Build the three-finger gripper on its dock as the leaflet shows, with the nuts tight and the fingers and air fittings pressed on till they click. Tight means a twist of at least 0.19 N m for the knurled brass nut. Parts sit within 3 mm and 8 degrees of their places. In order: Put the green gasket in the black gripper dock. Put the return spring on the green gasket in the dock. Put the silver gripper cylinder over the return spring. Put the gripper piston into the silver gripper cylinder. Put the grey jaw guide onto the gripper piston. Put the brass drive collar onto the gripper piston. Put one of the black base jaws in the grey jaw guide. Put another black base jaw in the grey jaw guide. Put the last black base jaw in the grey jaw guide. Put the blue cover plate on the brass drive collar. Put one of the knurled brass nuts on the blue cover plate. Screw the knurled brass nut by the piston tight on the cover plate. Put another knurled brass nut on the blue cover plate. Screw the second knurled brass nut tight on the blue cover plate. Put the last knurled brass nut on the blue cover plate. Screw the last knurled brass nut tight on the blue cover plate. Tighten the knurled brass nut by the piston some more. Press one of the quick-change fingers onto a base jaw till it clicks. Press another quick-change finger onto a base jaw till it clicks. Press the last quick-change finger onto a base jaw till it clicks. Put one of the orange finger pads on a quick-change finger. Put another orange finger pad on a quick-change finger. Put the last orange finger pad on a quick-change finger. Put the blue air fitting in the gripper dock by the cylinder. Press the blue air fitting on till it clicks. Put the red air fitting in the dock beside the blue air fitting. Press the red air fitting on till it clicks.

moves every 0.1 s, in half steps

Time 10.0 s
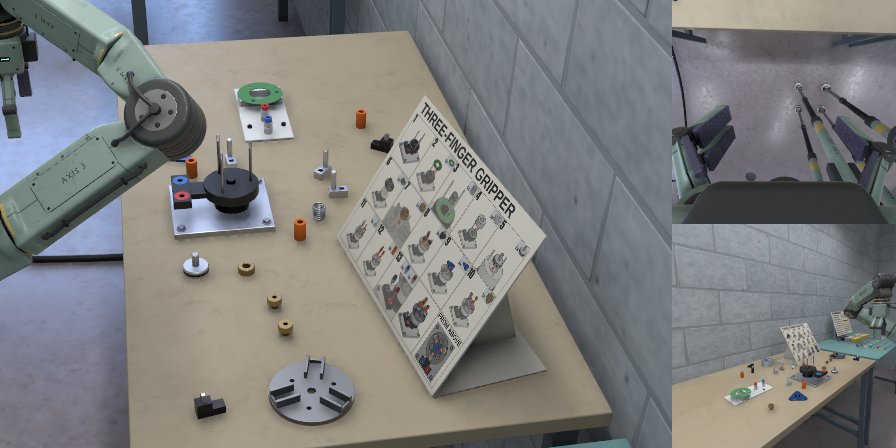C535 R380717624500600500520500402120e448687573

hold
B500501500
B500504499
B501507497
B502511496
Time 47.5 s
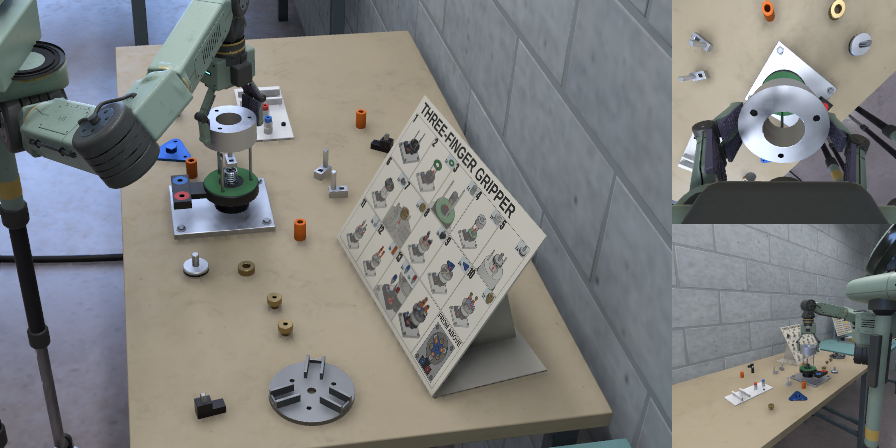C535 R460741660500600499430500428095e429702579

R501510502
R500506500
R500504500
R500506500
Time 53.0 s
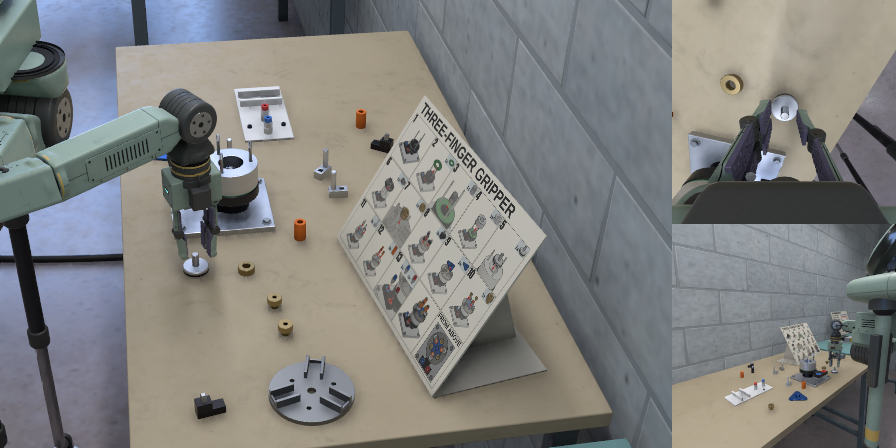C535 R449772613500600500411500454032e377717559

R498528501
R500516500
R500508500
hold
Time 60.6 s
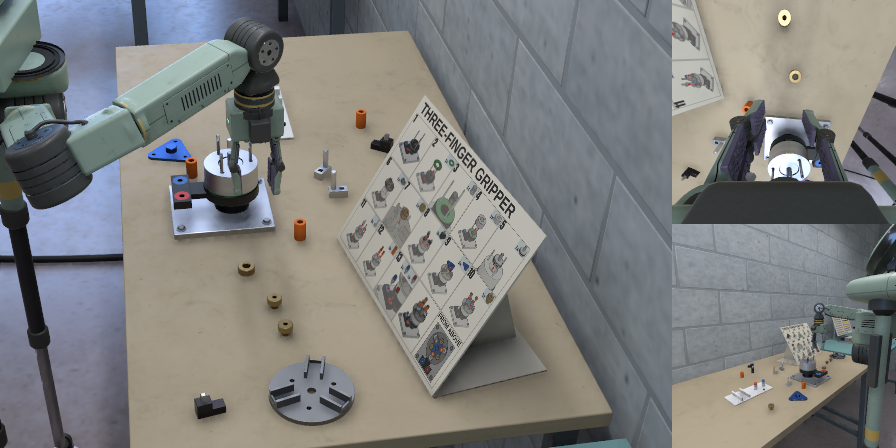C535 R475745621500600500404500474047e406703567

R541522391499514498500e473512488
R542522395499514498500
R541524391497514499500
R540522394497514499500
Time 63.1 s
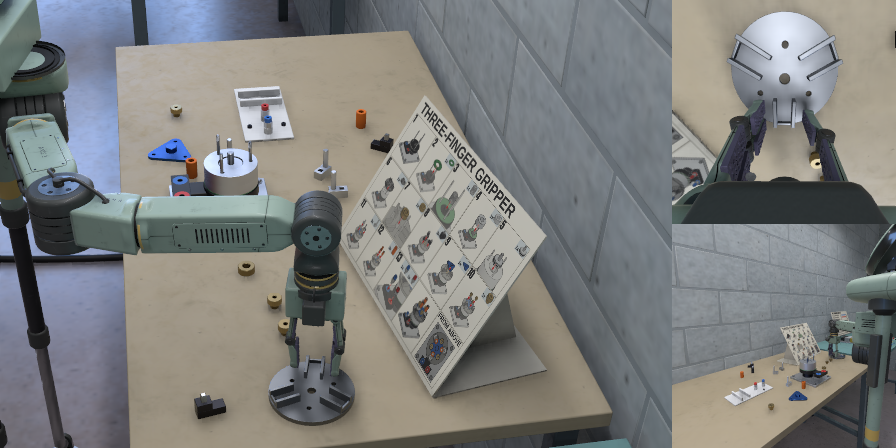C535 R501777553500600500400500507047e411722564

R500508500
hold
hold
R500500500500500500471
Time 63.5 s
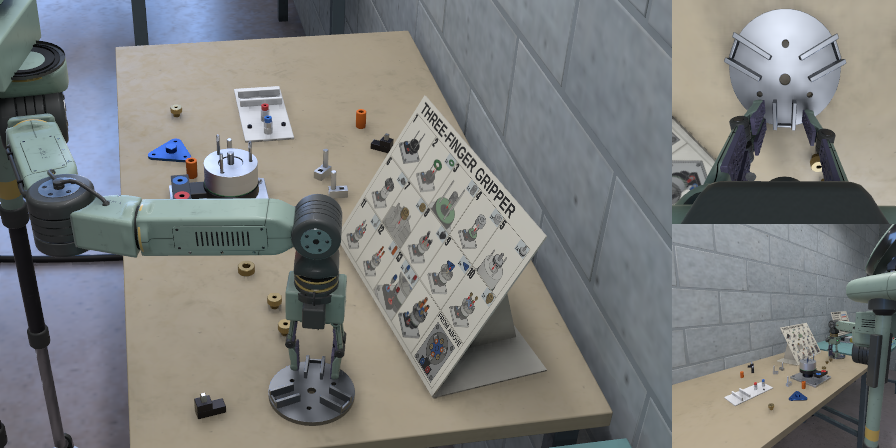C535 R501778553500600500400500507047e411722564

hold
hold
hold
hold
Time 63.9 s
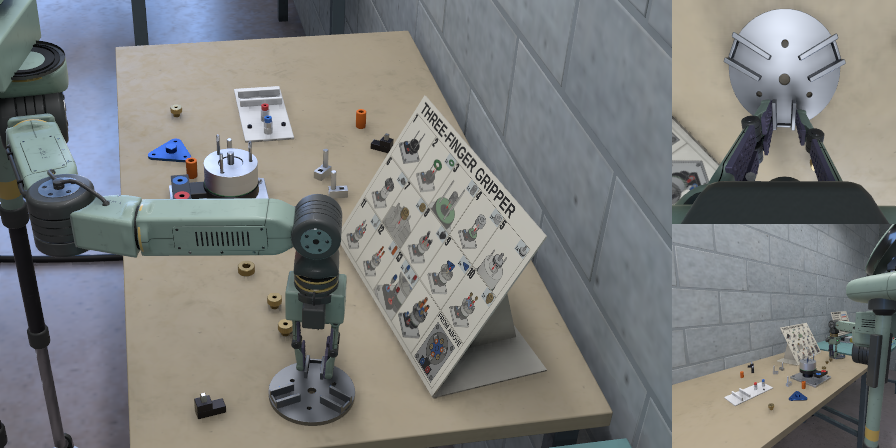C535 R501778553500600500400500507029e411722564

hold
hold
hold
hold
hold
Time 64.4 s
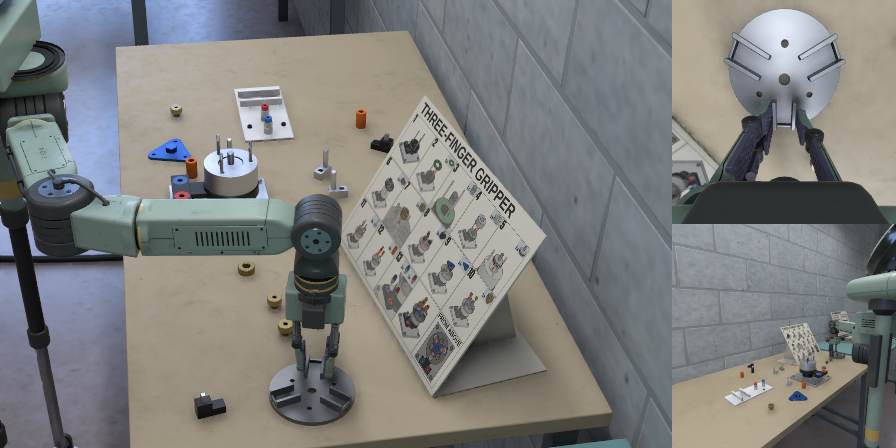C535 R501778553500600500400500507028e411722564

R499484503
R497466512
R489456540498502501500
R479458568498504501500
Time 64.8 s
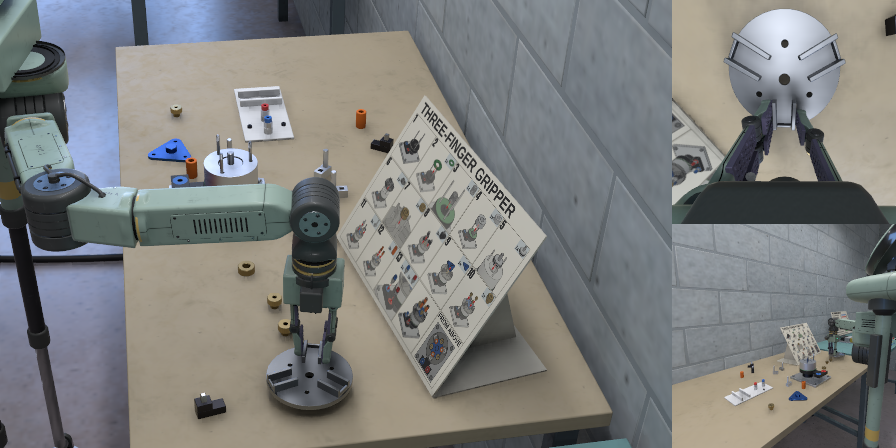C535 R499772558500600500400500508028e410719564

R473460590498506501500
R469460596500506500500
R469460600500506500500
R470462598501506502500
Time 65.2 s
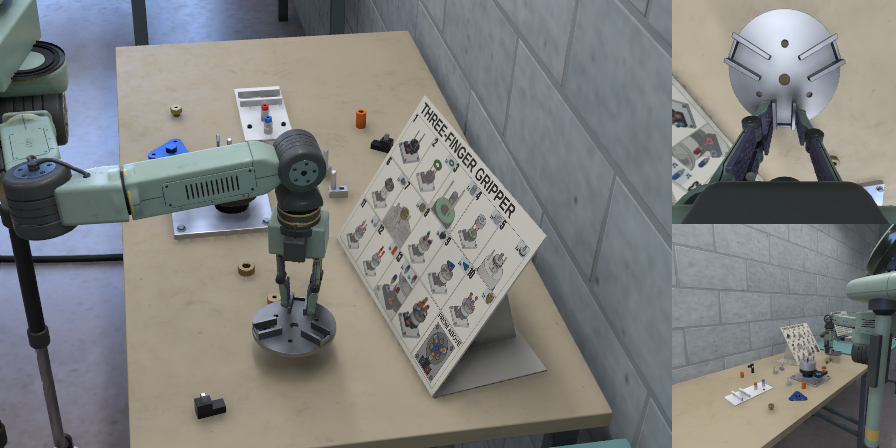C535 R493764577501600499401501513028e404714563

R470460602501506502500
R470458602501506502500
R471460599500506500500
R470460602500506500500
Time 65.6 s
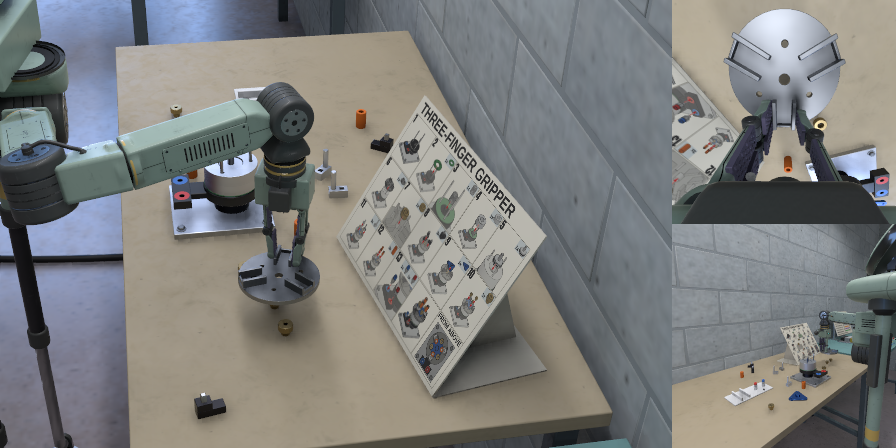C535 R487756598500600499401500517028e404709564

R470460602500504500500
R470458598501504502500
R470460598501506502500
R470460602500506500500
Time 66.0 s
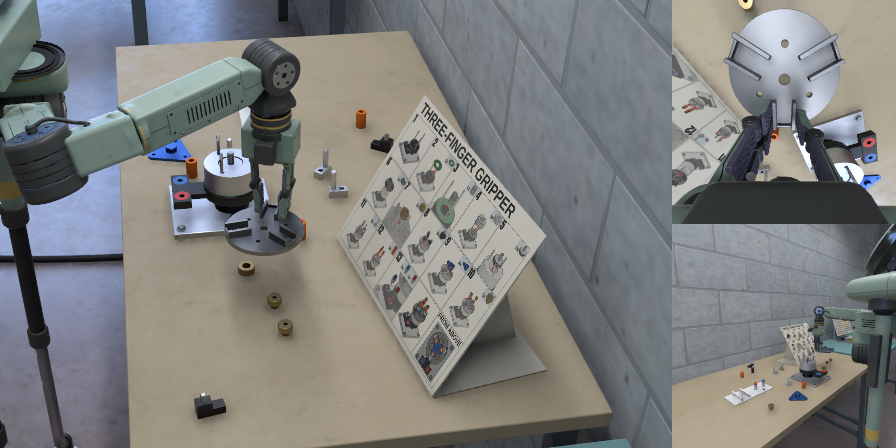C535 R480749618500600499402500521028e406702567

R470460602500506500500
R470458602500506500500
R469458600500506500500
R470460602500506500500
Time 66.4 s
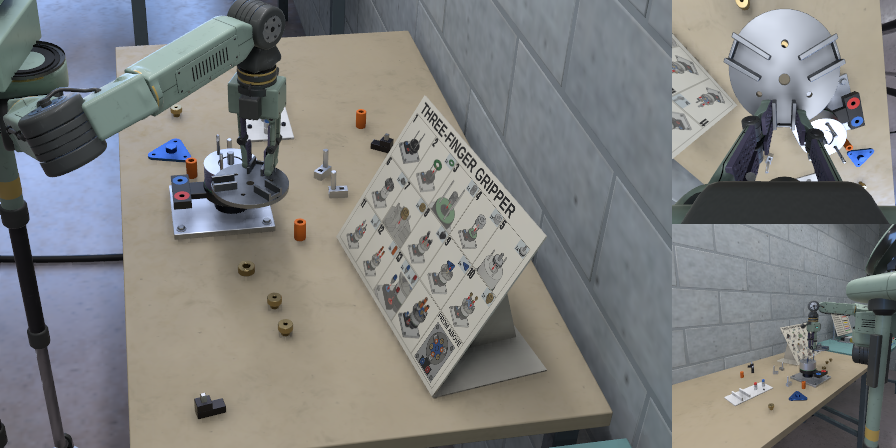C535 R474741639500600499403501525028e412694573

R471462599501506502500e555488533
R471462599503506501500e559492536
R470466602503506501500e566496542
R471472599500506500500e564490549
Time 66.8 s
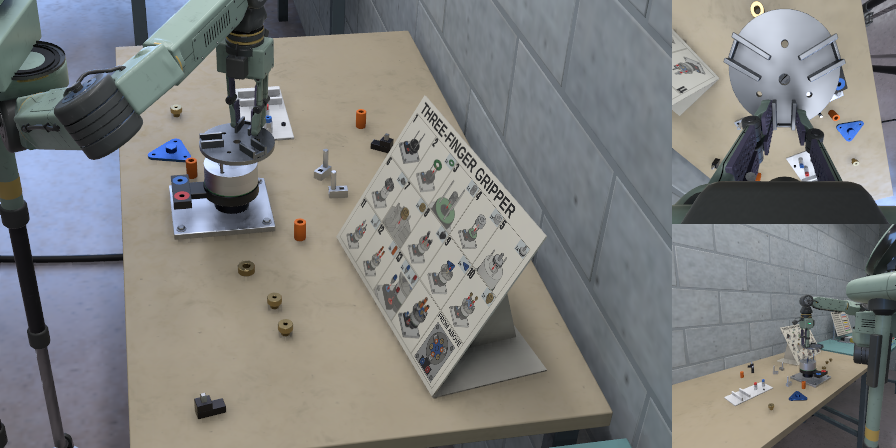C535 R468734659500600500405500530028e423691580

R476494586e554492544
R481512567500504500500e548504536
R488526538e542530517
R496530515500502500500e528534503
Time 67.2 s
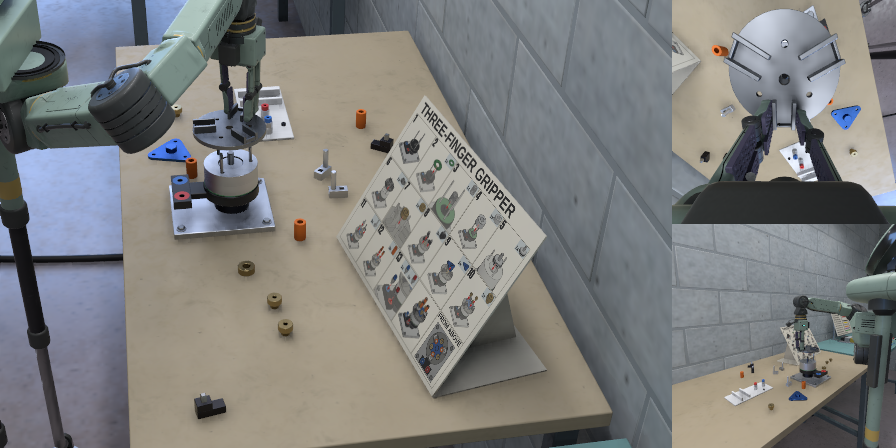C535 R464737671500600500405500532028e434692588

R499524503
R500512500
R500504500
hold
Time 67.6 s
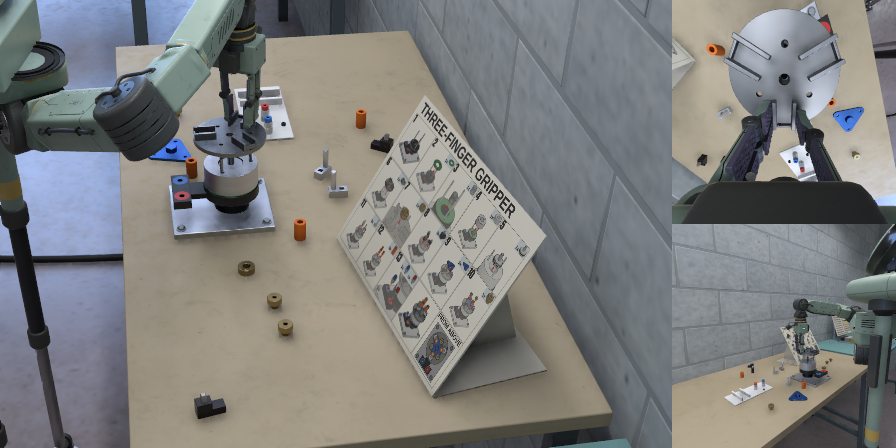C535 R464740671500600500405500532028e435695587

hold
hold
R499504498498502501500
R499510498
R499512498500502500500
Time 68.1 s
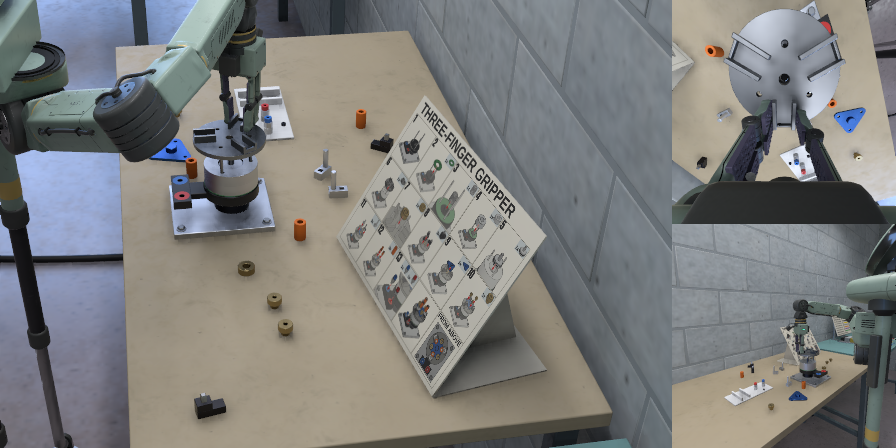C535 R464741671500600500406500533028e435696587

R500510500
R500508500
R500508500
R500512500
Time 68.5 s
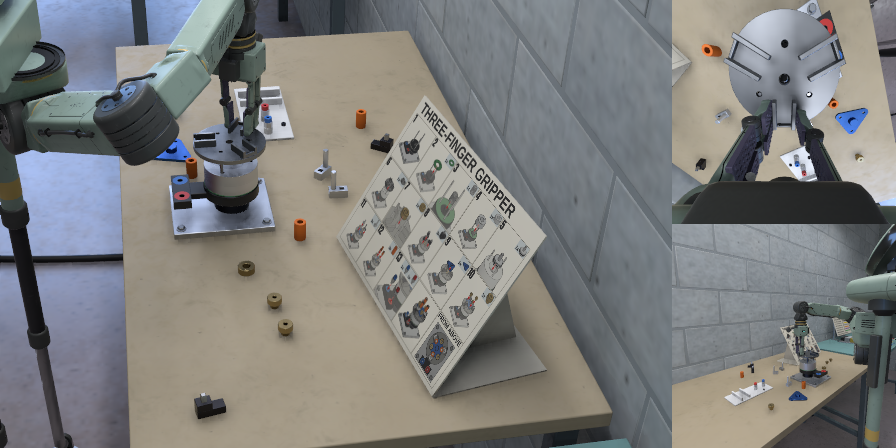C535 R464743671500600500406500533028e435697586

R500516500
R500522500
R498528501
R498532501
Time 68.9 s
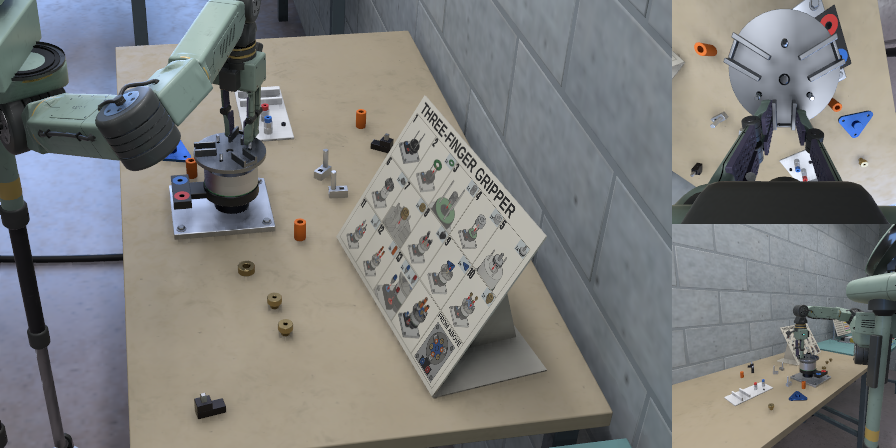C535 R464749671500600500406500533028e436699586

R499530498
R499520498
R499510498
hold
hold
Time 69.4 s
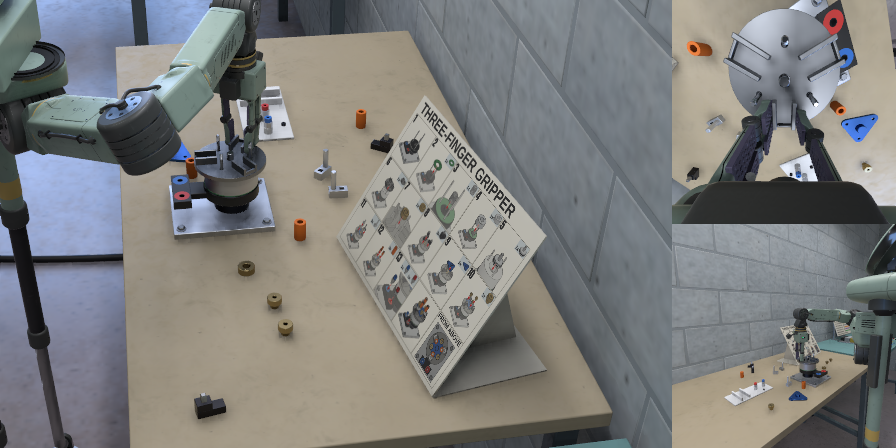C535 R464752671500600500406500533028e436700585

R500502500
R500502500500500500510
R500502500500500500505
hold
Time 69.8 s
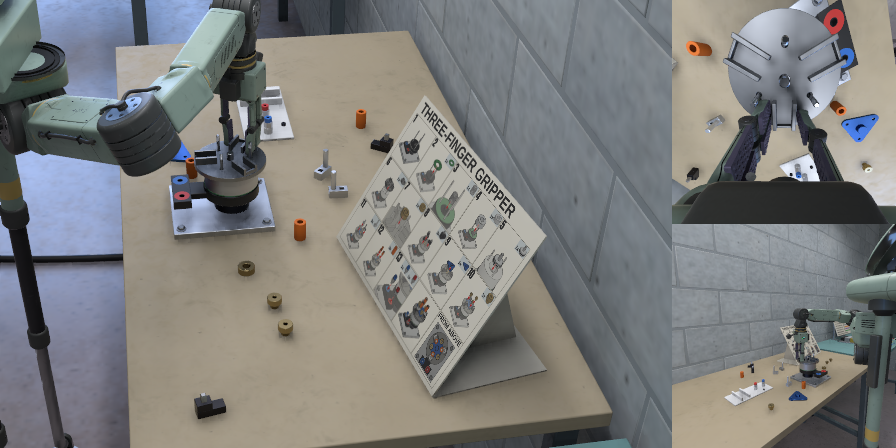C535 R464752671500600501406500533033e436701585

hold
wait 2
R500488500
R500474500
R500456500
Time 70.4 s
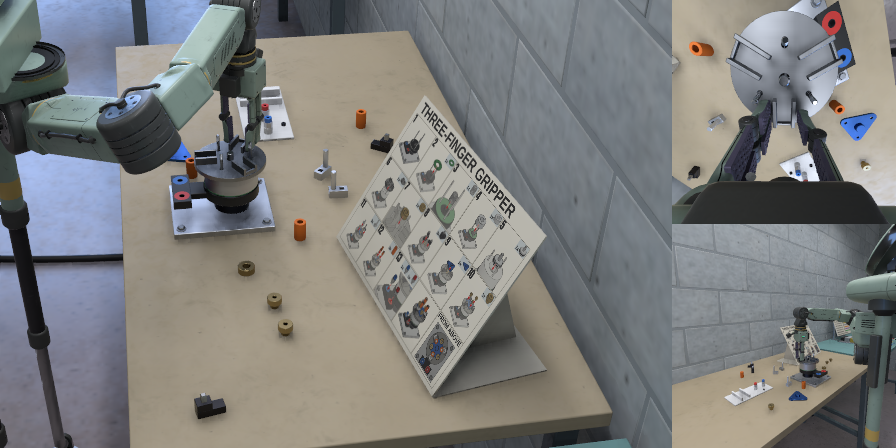C535 R464750671500600500406500533033e436699586

R499444498
R502446484
R503456466500500500515
R508476438
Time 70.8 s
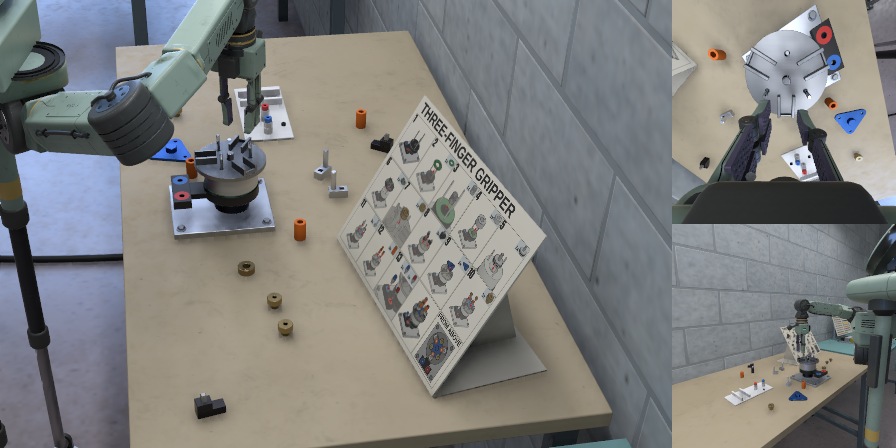C535 R464740668501600501406500533034e433696585

R510496415498498501500
R512508401
R512510395e430520447
R511510393e419506452
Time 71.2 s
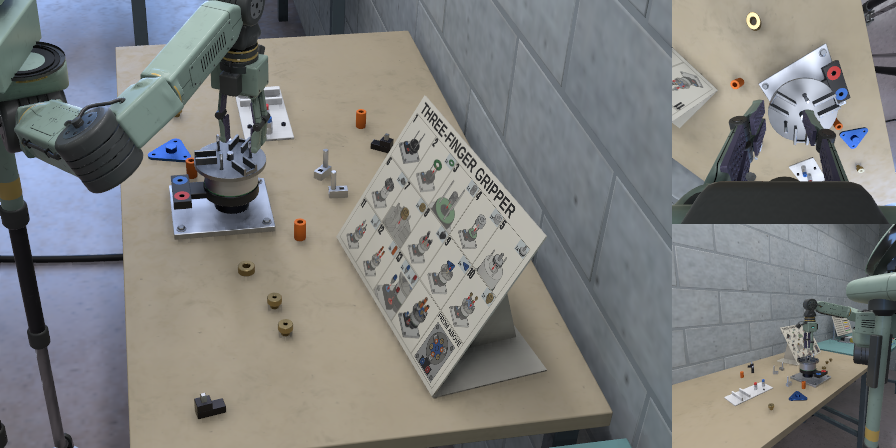C535 R467740649500600500405500533048e421702574

R511512389e417506457
R512514391500498500500e417496468
R514518396e428502474
R511534404
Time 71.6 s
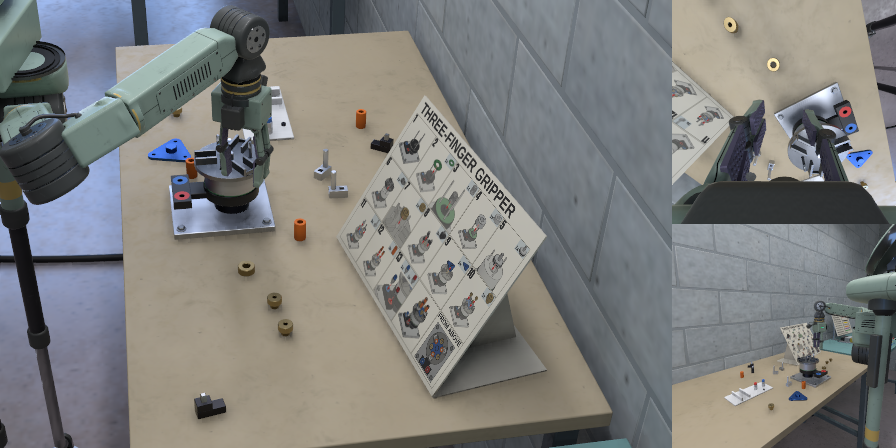C535 R469743627500600501405500532048e404702567

R509558418
R507584445
R503596472
R501594491497498499500
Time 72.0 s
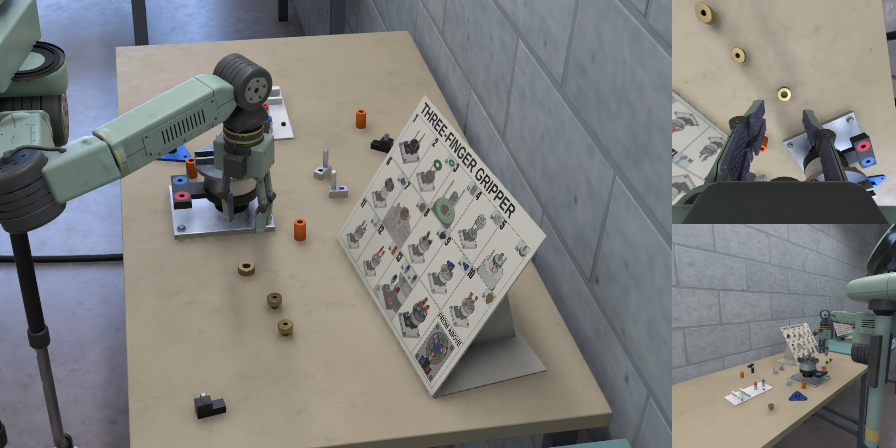C535 R471758614500600501405500532048e398712562

R499582498
R500560500
R500540500
R500526500
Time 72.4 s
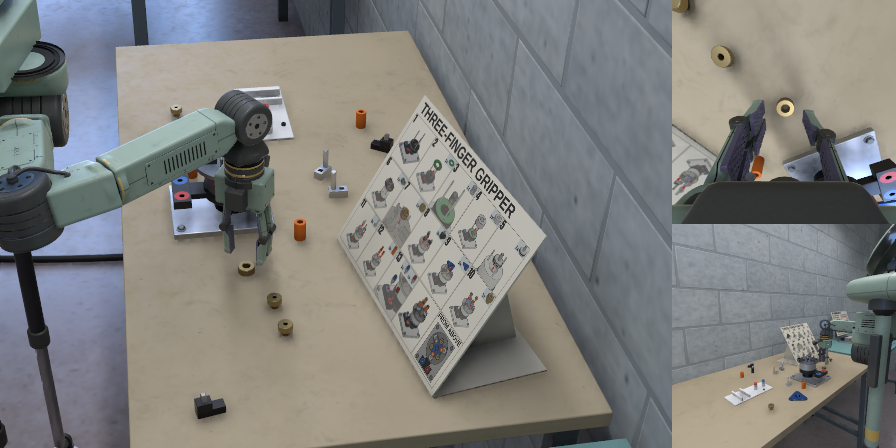C535 R471771614500600500405500531048e398718561

R500514500
hold
hold
hold
R498508501
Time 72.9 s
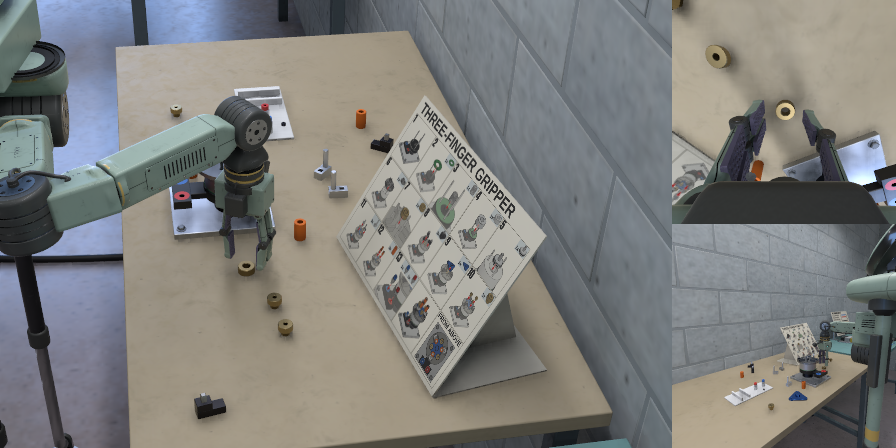C535 R471773614500600500405500531049e398719561

R496516502
R498522501
R500520500
R500514500
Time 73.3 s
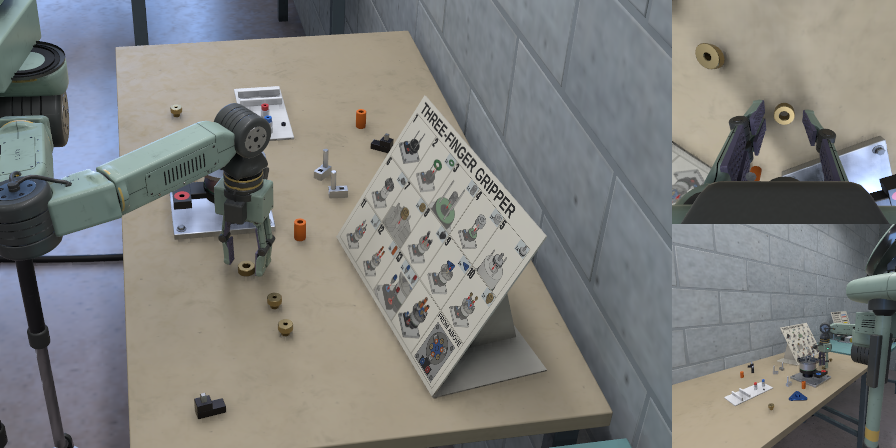C535 R470777614500600500405500531048e398721561

R500510500
hold
hold
hold
R500500500500500500471
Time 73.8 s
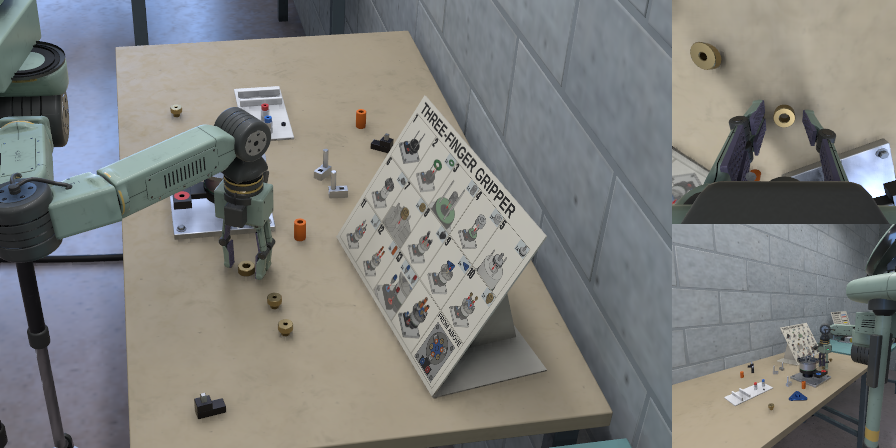C535 R470778614500600500405500531049e397722561

hold
hold
hold
hold
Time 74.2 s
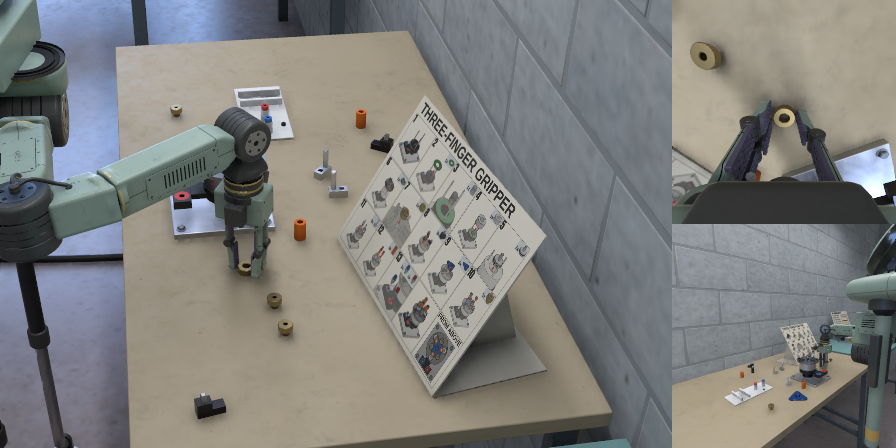C535 R470778614500600500405500531028e397722561

hold
hold
hold
R500498500500500500490
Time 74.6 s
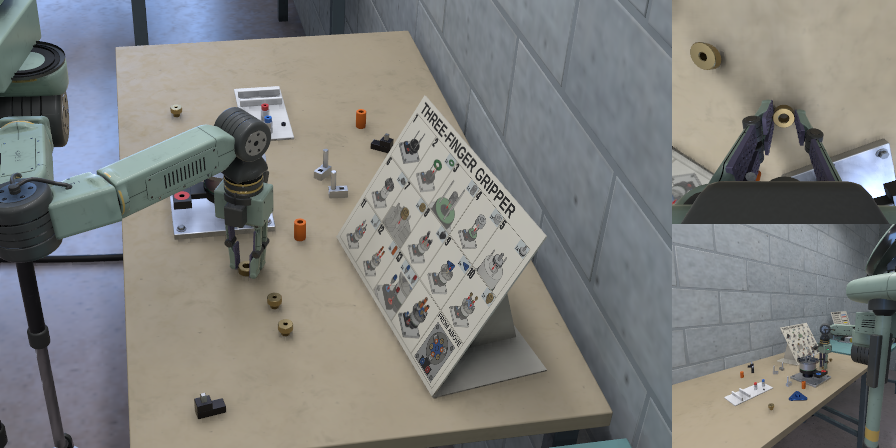C535 R470778614500600500405500531027e397722561

hold
hold
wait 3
R500482500
R500460500500498500500
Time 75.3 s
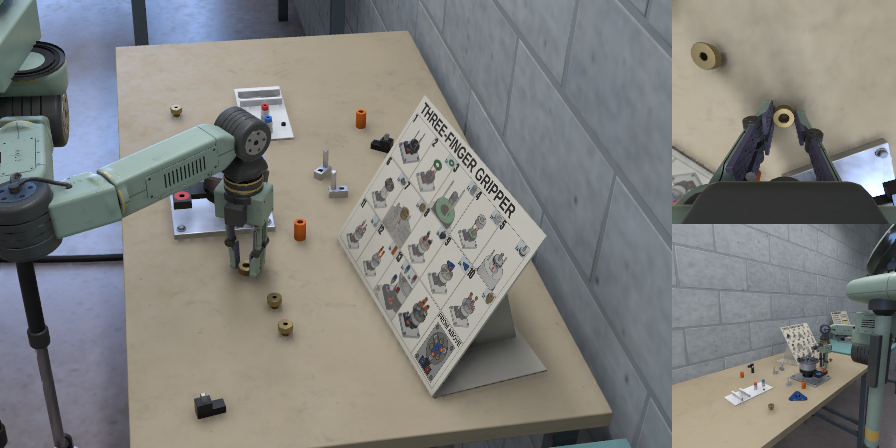C535 R470777614500600500405500531027e397721561

R500434500500492500500
R499418503501486502500
R496408517501482502500
R494408531500480500500e512436517
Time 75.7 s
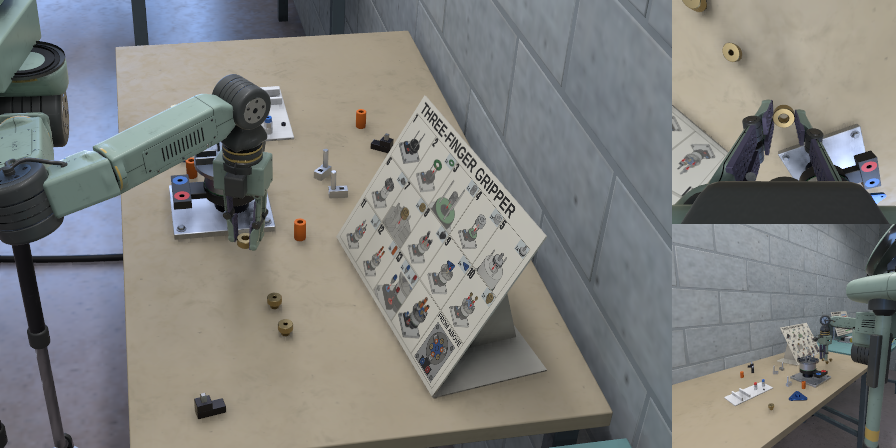C535 R470762615500600500403500523027e398714562

R489418555500480500500e514422522
R484434574500480500500e526434526
R480446587500480500500
R480452591501480502500
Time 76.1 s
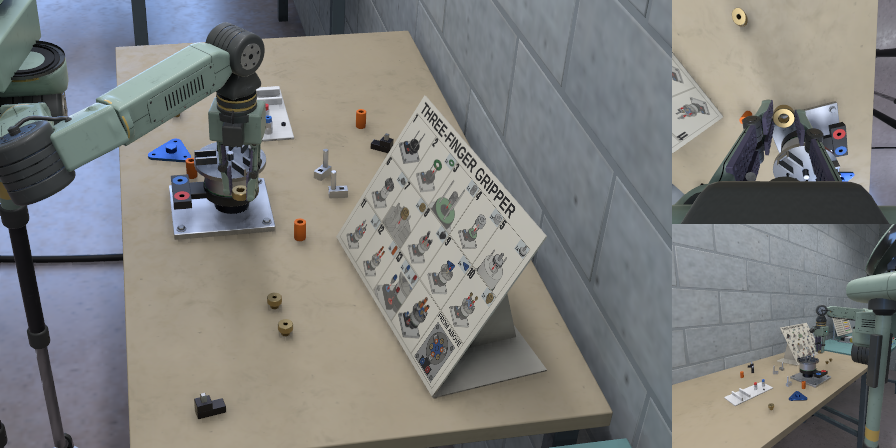C535 R467747629501600500400501509027e403701567

R479454594501480502500e558476530
R479456594501480502500e562480532
R479458594500480500500
R480464591500482500500
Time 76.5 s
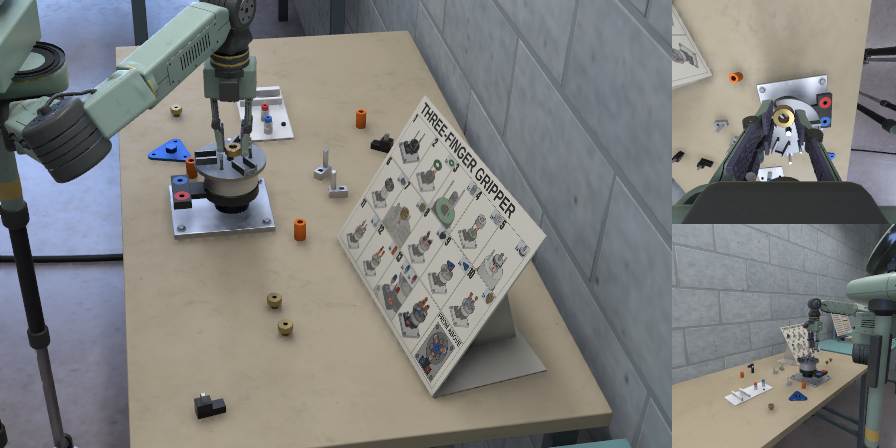C535 R463738648500600499400500495027e415695574

R483490577503484501500
R490520552503486501500
R496536526503488501500
R499534509502492499500
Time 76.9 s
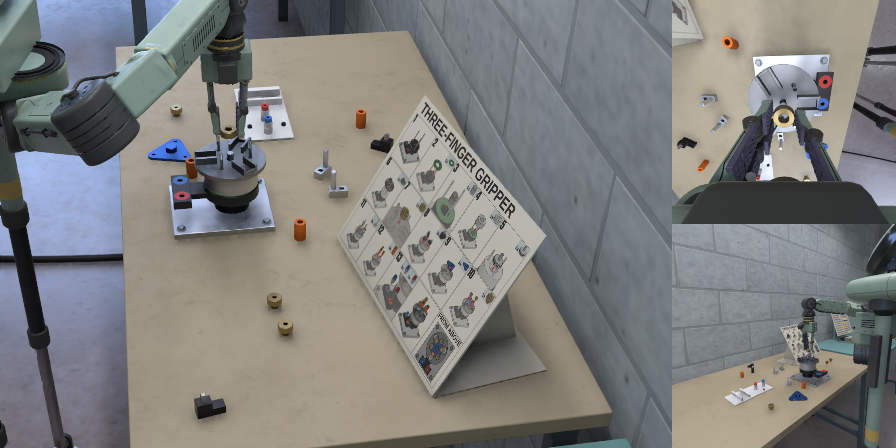C535 R460739660500600500401500484027e423693579

R499524503500496500500
R500512500500498500500
R500504500
hold
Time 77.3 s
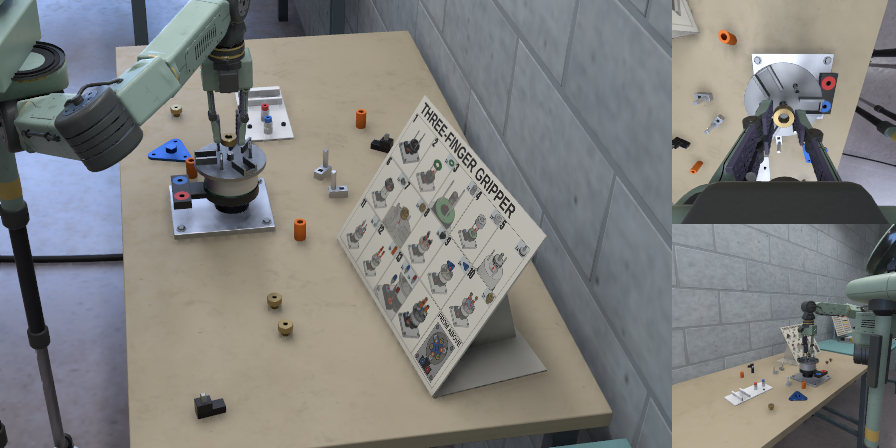C535 R460743660500600500402500482027e423695578

hold
R500510500
R503518501502500499500
R503520501
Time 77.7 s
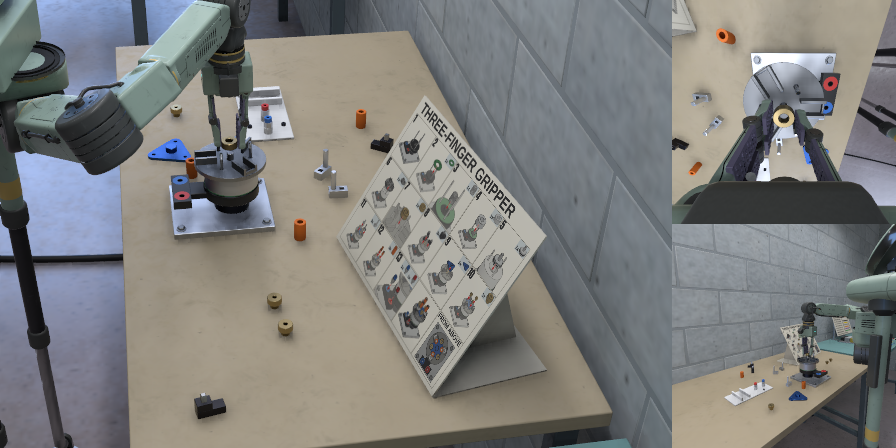C535 R460745660500600501402500482027e424696578

R500514500
R498510501
R500506500
R502506499
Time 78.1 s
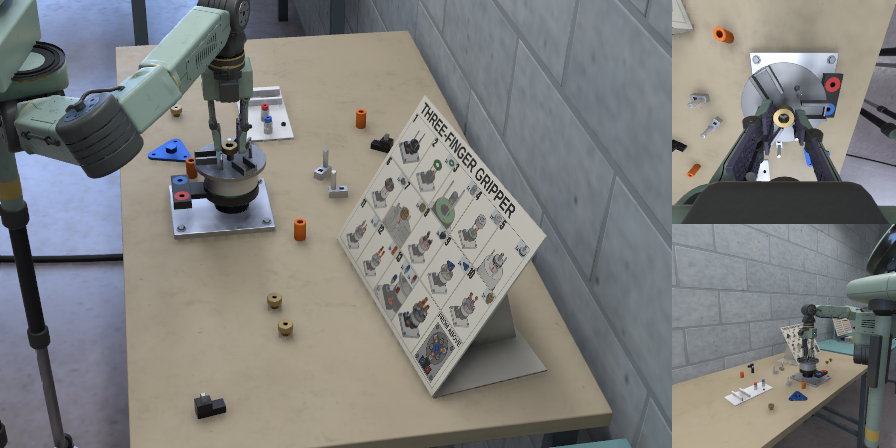C535 R460747660500600501402500482027e424697578

R500508500
R500508500
R500508500
hold
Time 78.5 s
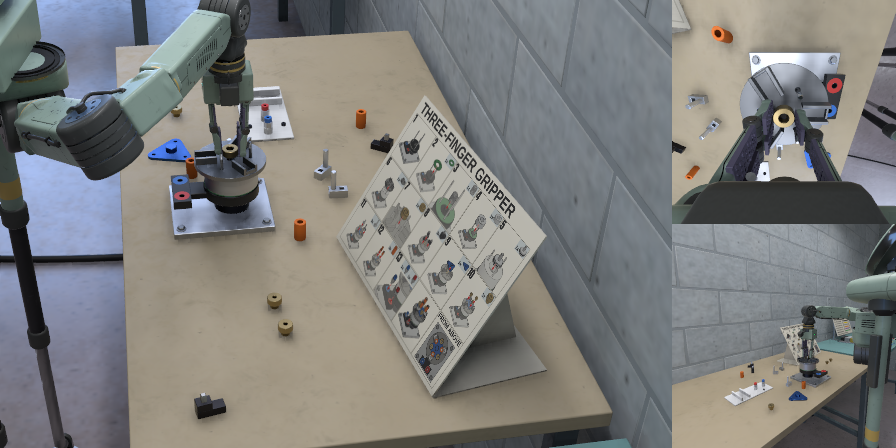C535 R460749660500600501402500482027e424698577

hold
hold
R500500500500500500510
R500500500500500500508
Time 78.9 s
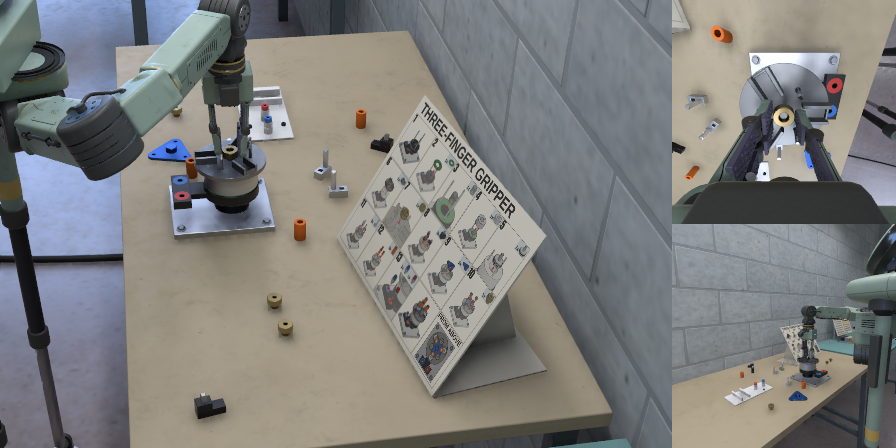C535 R460749660500600501402500482031e424698577

hold
hold
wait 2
R500490500
R500478500
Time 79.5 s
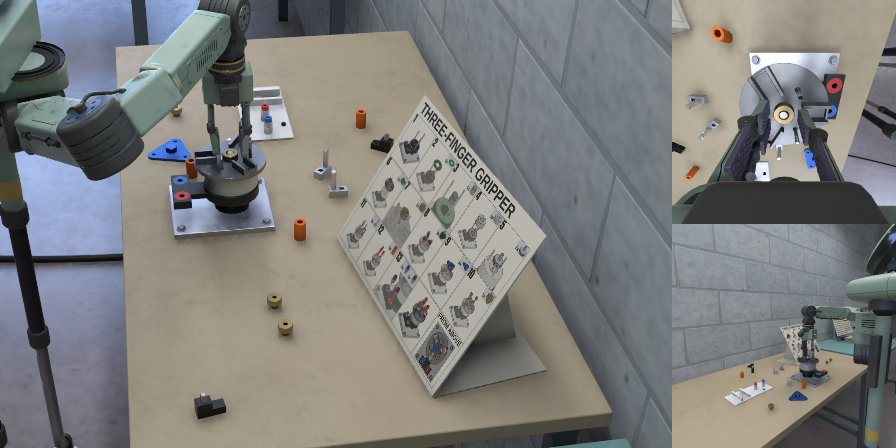C535 R460748660500600501402500482035e424697577

R500466500
R503464501500498500500
R514464512500492500500
R532470523498486501503
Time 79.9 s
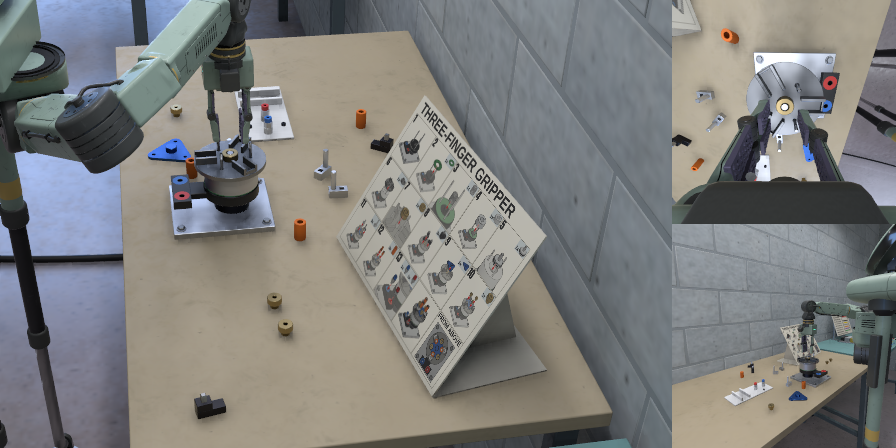C535 R461741661500600501402501480035e424695579

R555488542498480501500
R574506556500474500500
R587518567500470500500
R591522570500470500500
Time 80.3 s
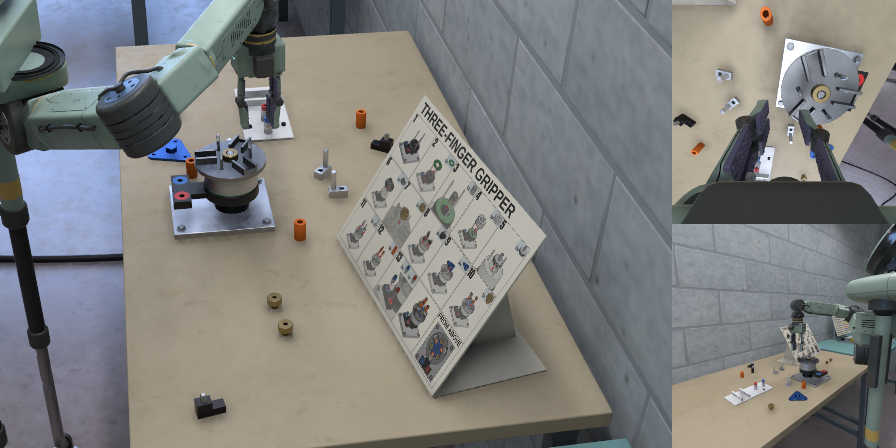C535 R475741671499600500407499463038e438695590

R593524571501470497500
R593524571501468497500
R591524570501468497500
R594524573501468497500
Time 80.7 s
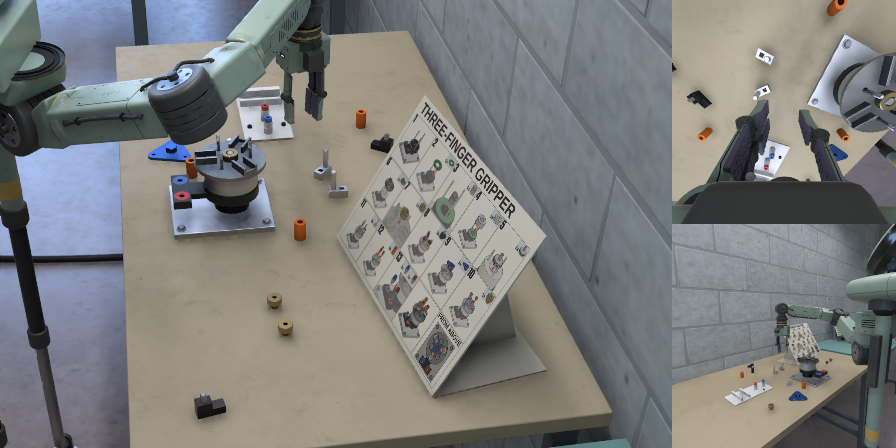C535 R494745686499600500417499444038e453699607

R596526572501470497500
R593526571501470497500
R593526571501468497500
R593526569500468496500
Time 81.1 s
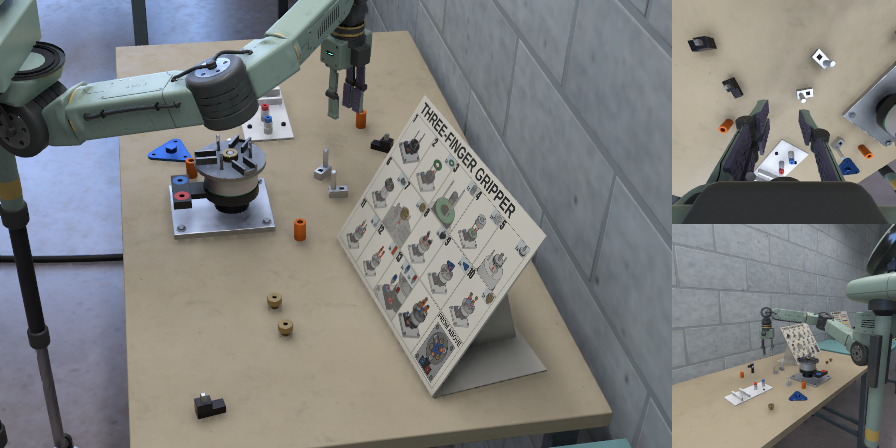C535 R513750700498600500431499427038e463705627

R592530567500470496500
R587536567500470496500
R574546556500472496500
R551554537498478496500
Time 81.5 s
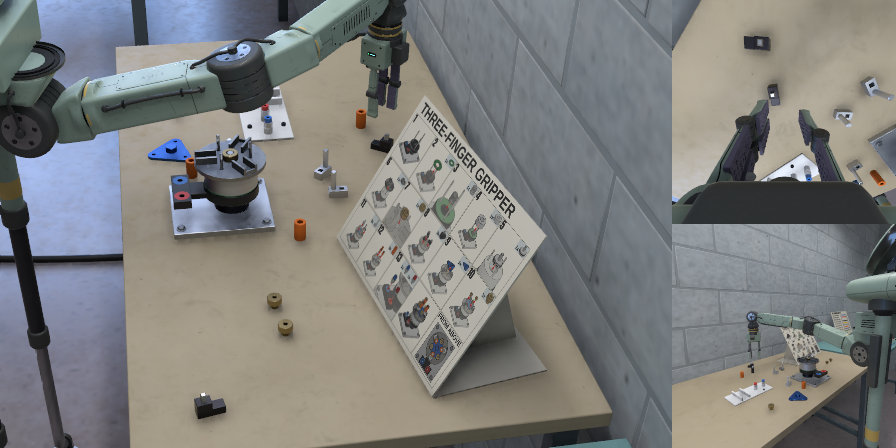C535 R530757714499600500448499415038e467711650

R529552518499482498500
R512542508501488497500
R504528500501492497500
R502516499
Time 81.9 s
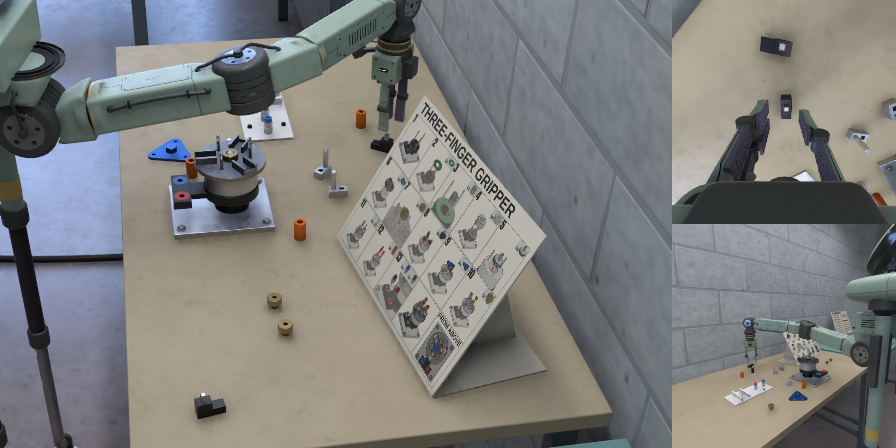C535 R533766716499600500457500410038e468715655

R502506499
R500502500
hold
hold
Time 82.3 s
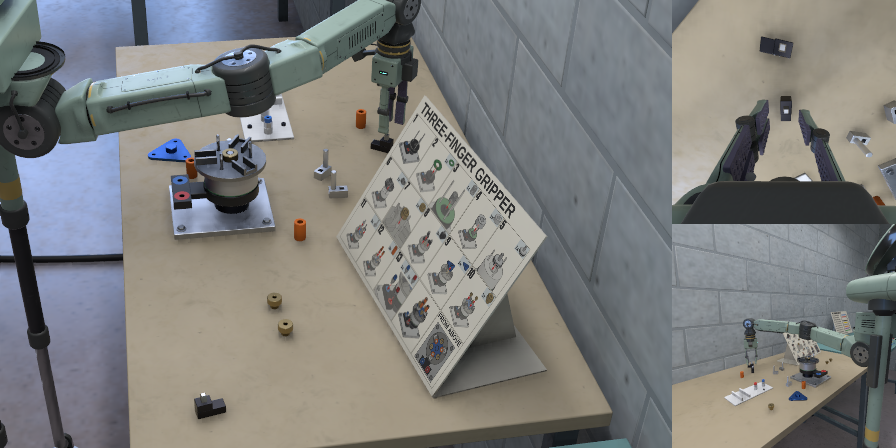C535 R533767716500600500457500410038e468716655

R499526498500498500500
R498548494
R498550494500498500500
R499532498
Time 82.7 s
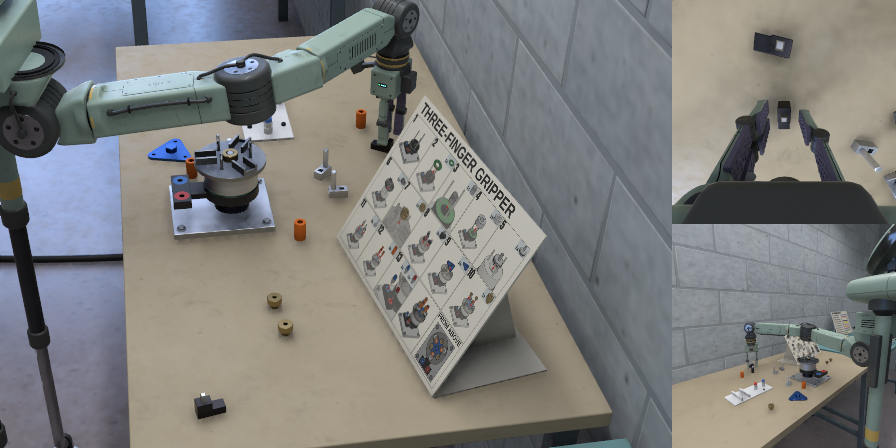C535 R533774715500600500458500409038e469719652

R500514500
R500508500
hold
R500502500
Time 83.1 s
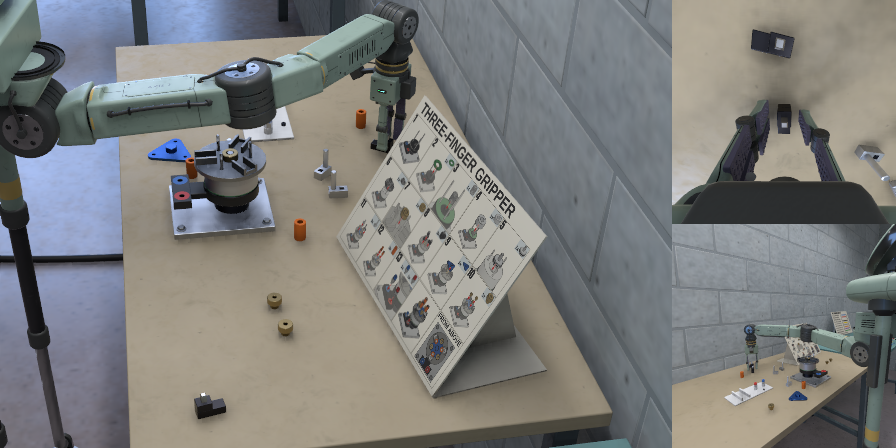C535 R533776715500600500458500409038e469720652

R500500500500500500471
hold
hold
hold
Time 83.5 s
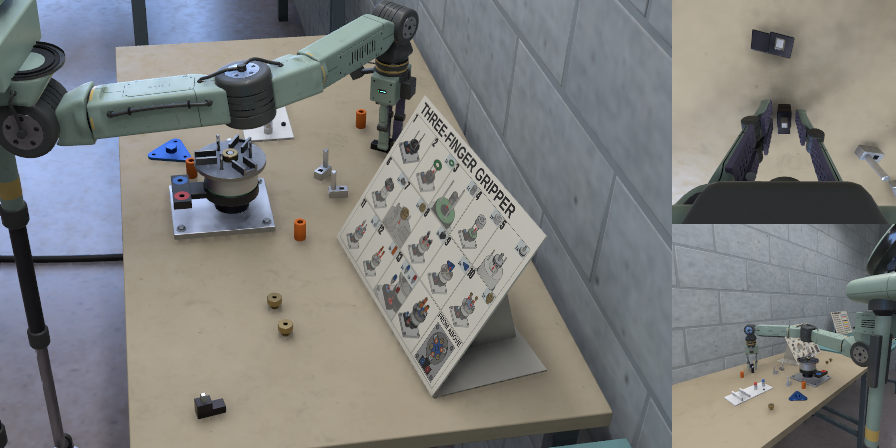C535 R533776715500600500458500409026e469720652

hold
hold
hold
hold
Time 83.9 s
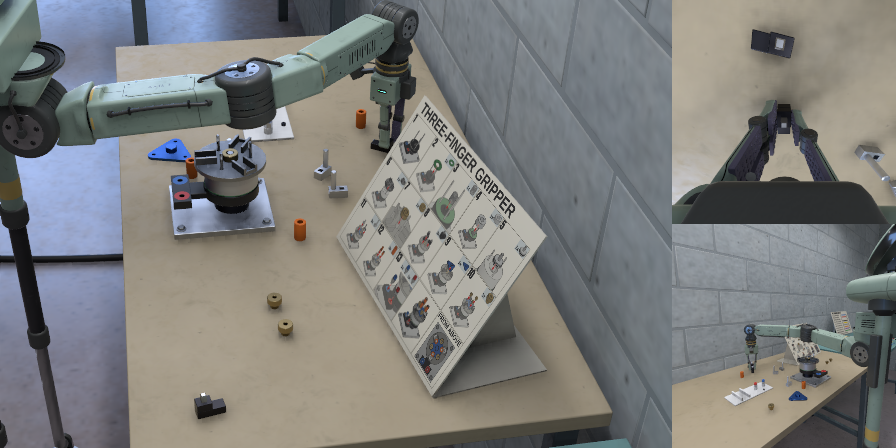C535 R533776715500600500458500409017e469720652

hold
hold
R500480500
R499456498500502500500
R489428489500506500500
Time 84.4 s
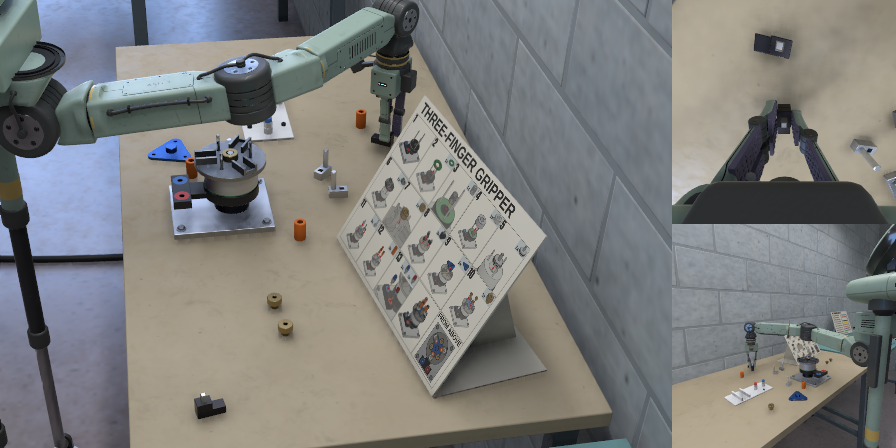C535 R533771715500600500457500410017e468718652

R475418476500510500500
R454426454500512500500
R436440436500512500500
R425452426501512502500
